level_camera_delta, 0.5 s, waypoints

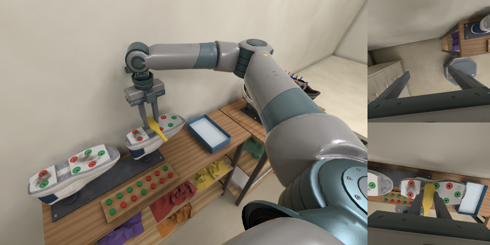R -130 453 477, 0 100 0, 82 0 58, 34. L -649 358 -65, 0 100 0, 83 0 55, 128. Base. Head -33 44. Camera 654, 0 69 72, 100 0 0

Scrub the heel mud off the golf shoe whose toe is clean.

R443513465500500500466 L500501500 B500500500
